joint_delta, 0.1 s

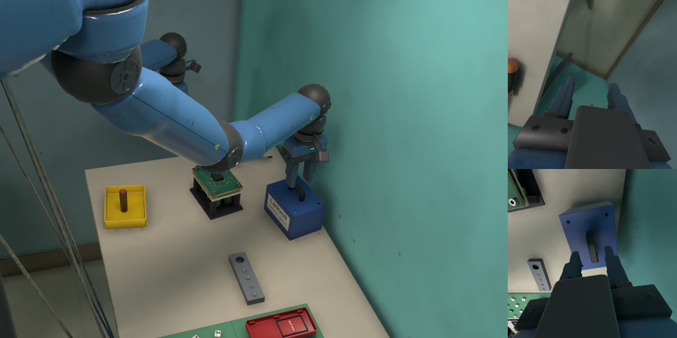R joints -12 37 53 0 -89 -70, 629 -93 139, 0 0 -100, 99 -14 0, 40. L joints 17 23 63 0 -87 162, 551 361 76, 0 0 -100, 1 100 0, 55. Torso joints 808. Base. Camera -215 -873 1076, 52 58 -63, 79 -61 9

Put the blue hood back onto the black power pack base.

R499504481500515501500 L500500500500500499500 B500500500
